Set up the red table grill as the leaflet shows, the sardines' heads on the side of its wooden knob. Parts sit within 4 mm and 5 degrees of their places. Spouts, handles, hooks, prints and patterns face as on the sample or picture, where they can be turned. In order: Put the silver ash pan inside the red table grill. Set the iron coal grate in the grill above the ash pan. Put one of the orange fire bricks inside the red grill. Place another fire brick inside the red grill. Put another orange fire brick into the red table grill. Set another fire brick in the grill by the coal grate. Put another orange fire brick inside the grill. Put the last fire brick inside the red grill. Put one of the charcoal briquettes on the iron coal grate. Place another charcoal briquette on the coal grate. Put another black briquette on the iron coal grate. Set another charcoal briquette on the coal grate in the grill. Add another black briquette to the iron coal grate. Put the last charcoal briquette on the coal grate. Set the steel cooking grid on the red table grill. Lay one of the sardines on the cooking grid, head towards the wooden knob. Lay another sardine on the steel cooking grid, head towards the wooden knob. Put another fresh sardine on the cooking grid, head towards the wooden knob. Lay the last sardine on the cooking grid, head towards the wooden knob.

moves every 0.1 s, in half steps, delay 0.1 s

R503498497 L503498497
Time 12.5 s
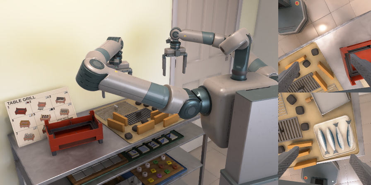C524 R555647667500600500596500530128e637593646 L469640568500600500404500471128e456580484

R503492497 L503492497
R504480499e494484500 L503480497e499482504
R503462500e494466500 L503462500e499462504
R504444499e494450500 L504444499e500444506
R503434497e493444499 L504434499e501436504
R503432497e494442497 L503432497e501436504
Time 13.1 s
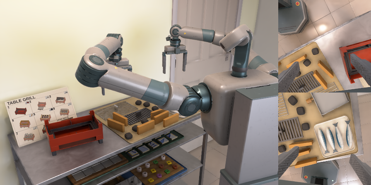C524 R555640667500600500596500530128e637585646 L469633568500600500404500470128e456572484

R503434497e494442497 L501434499e501438504
R503442497e494446497 L501442499e501442504
R504450499e494452500 L503448497e499448504
R504462499e496458501 L504460499e496456504
R504476499
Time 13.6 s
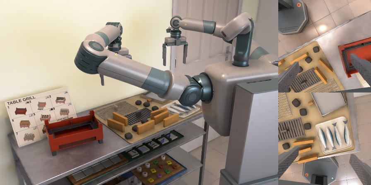C524 R555628667500600500596500530128e637573646 L469620568500600500404500470128e456561484

hold
hold
R501498499
L503496497
hold
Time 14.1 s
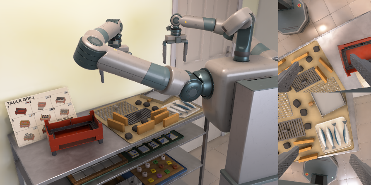C524 R555626667500600500596500530128e637572646 L469619568500600500404500470128e456559485

hold
B504497501
B514488504
B525479508
B531474509
B529476507
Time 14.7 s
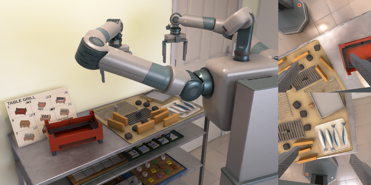C524 R556626673501600500595499531128e639572657 L471619573500600500405501469128e461558493

B519484505
hold
hold
hold
hold
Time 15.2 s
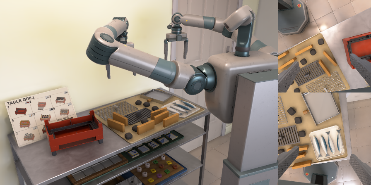C524 R557625680500600500595499532128e640571663 L474618579500600501405500468128e463560495

hold
hold
hold
hold
R500492489
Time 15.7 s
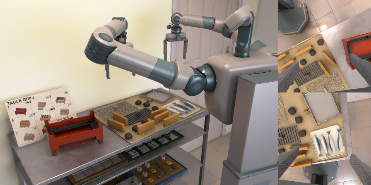C524 R558627683500600499595500532128e640572663 L475619581500600499405500468128e463559497

hold
hold
hold
R525500503
R548498500500502500500
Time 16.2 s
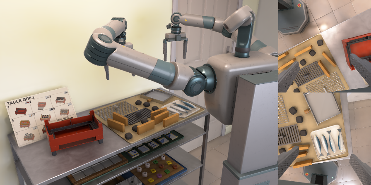C524 R558626682500600500595500532128e641572663 L474619581500600500405500468128e463559496

R582496497500506500500
R607496495500512500500
R627496495500518500500
R639498492500524500500
R641498486500528500500
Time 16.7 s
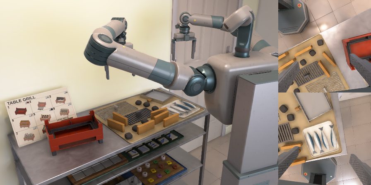C524 R580626682500600501597500523128e663571667 L474619580500600500405500468128e463559496

R641498481497530500500e634498496
R640498473497530500500e633498489
R640498471499528499500e632500482
R639498464499528499500e629504476
R639498458499528499500e627506469
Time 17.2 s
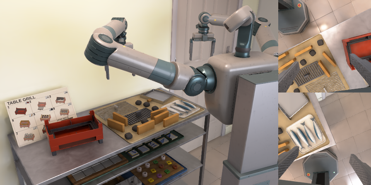C524 R609626677500600501600500502128e693571664 L474619580500600500405500468128e463560496

R637498454499530499500e626508462
R636498449499530499500e625510455
R633500444499530499500e623512448
R630498438499528499500
R627498432499528499500
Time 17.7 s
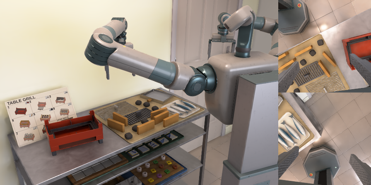C524 R634626667500600501598500482128e720573654 L474619581500600500405500468128e463560496

R623498428499528499500
R616498430499524499500
R606498431499518499500
R584498442499512499500
R561498456e552516456
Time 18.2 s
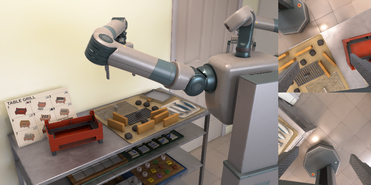C524 R659626653500600501594500466128e742579639 L474619580500600500405500468128e463560497

R534498475e530504473
hold
hold
hold
hold
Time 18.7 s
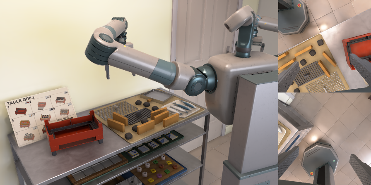C524 R665626649500600500593500464128e746579636 L474619581500600500405500468128e463559497

hold
hold
R503498497
R503498497
hold
R501498496
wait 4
L501500499
L499500501503500500500
L496502507506502500500
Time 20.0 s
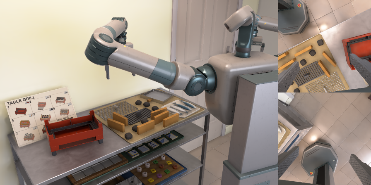C524 R665626648500600500593500464128e746579636 L474619581500600500405500468128e463560497

L493506516510502501500e499504501
L489508523511504503500e499504499
L484510530516504504500e499504499
L480510537518506504500e496510499
L477512545523506506500e494514497
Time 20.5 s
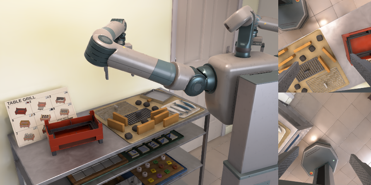C524 R665626648500600500593500464128e746579636 L472621585499600508405501470128e462561496

L473512552524508507500e493516499
L472512557528510509500e493520496
L469512562530512510500e493520496
L467510569534514511500e492526494
L466506573537516514500e492528494
